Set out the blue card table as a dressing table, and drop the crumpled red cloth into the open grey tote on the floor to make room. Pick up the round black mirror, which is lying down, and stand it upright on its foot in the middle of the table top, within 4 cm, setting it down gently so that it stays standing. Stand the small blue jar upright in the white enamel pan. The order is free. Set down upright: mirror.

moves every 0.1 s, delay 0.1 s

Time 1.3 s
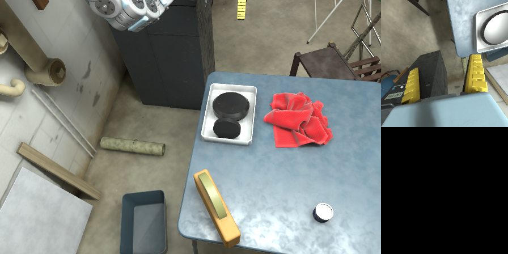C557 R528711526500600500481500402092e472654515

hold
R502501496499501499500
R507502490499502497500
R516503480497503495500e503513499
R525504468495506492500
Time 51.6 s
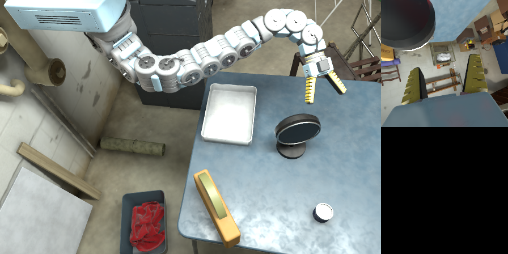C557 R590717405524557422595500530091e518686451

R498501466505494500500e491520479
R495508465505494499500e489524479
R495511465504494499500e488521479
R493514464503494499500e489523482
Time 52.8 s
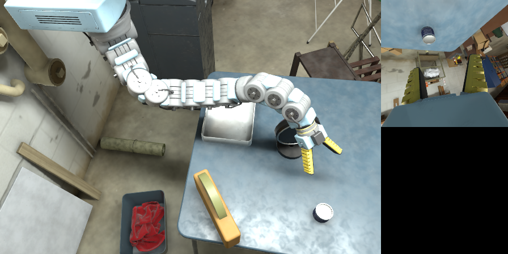C557 R581739354545570444583491555091e504711417

R490533466500491499500
R491539476496490498500
R492545485493489497500
R493548492491489498500
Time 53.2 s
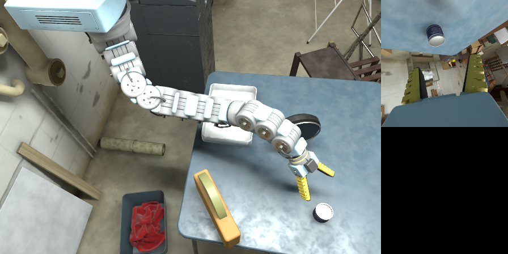C557 R576755340553568449575491566091e496720403

R495543496489489498500
R498534499491491497500e483526502
R499523500494494498500
R500513501497496499500
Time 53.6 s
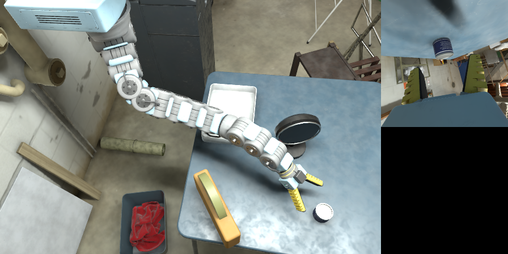C557 R574772337561560448565499576091e488734403

hold
hold
hold
hold
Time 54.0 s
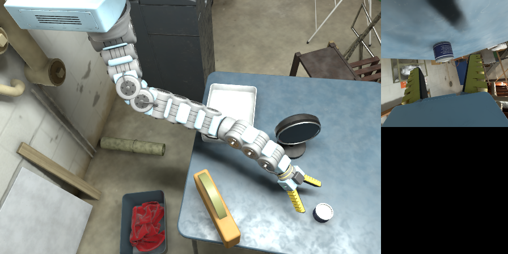C557 R574774338563558449563500578091e486736403

hold
hold
R500501500
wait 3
R504504496e500497490
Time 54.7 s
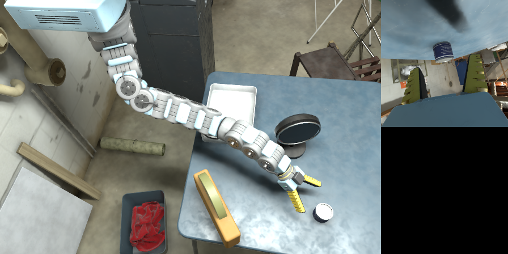C557 R574774338563558449563500578091e486736403

R509508491e501493479
R514513487e506492473
R518515485
R517517485
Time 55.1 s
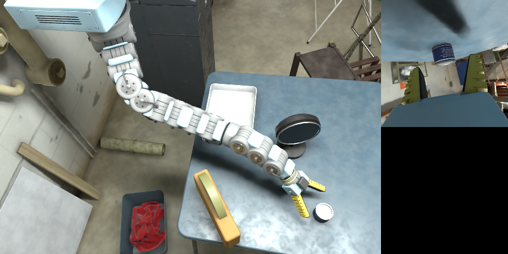C557 R579779334563558449563500578091e488734396

R516514485e519483477
R513512489e519483484
R510508492
R506507495
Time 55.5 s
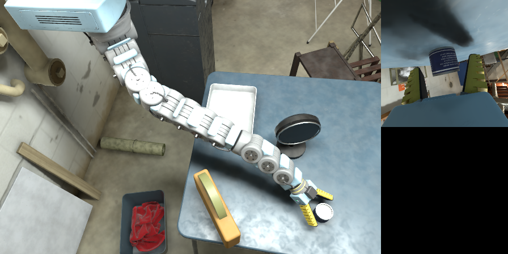C557 R585785328563558449563500578091e496728386

R504503497
R502502499
hold
hold
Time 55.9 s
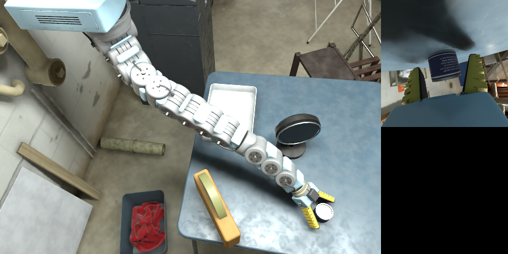C557 R587786326563558449563500578091e500725385

R500499500500500500460
R500499500500500500460
R500499500500500500460
R501499500500500500460
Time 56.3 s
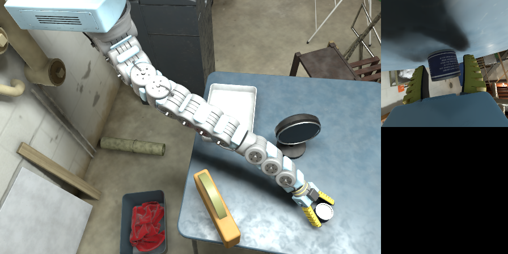C557 R587786326563558449563500578069e501725385

R500500500500500500460
R500500500500500500490
R500500499500500500490
R500500500500500500490
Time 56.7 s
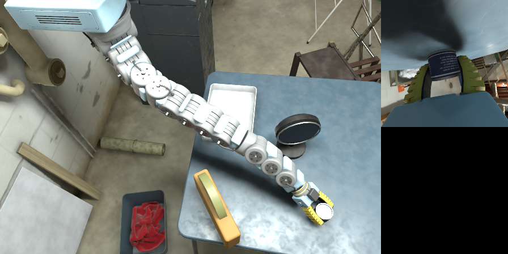C557 R587786326563558449563500578057e501725385

R500500500
hold
hold
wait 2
R500492500
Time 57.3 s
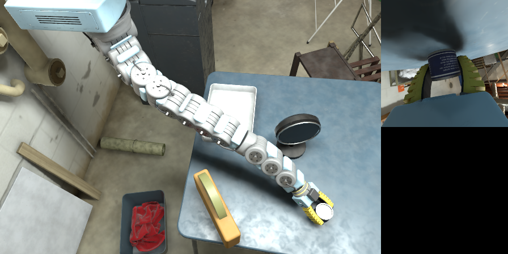C557 R587786326563558449563500578057e501725385

R499484500
R495477499500502500500
R489476499500504500500
R481484499500506500500
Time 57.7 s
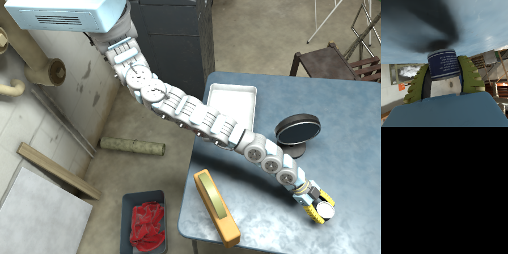C557 R586779326562558448564500577057e498723385

R475494499500509500500
R472499498499511500500
R469502497499512500500
R466503497500513500500
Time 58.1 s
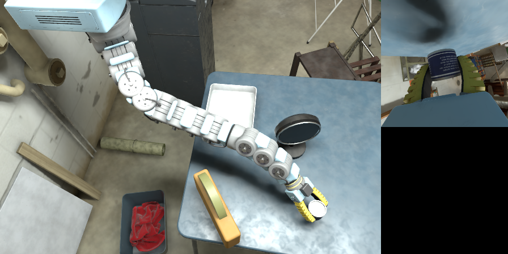C557 R576774325556558441573500569057e491730392

R462504497500514501500
R461503501499515501500
R459501506499516501500
R460500512499515501500
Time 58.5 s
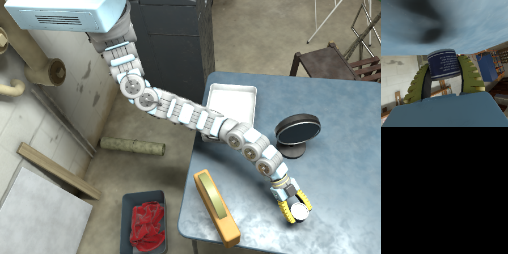C557 R560775324544558431585499553057e488740405

R462499517499514501500
R467496524499512501500
R472495531500510501500
R476493538500508501500
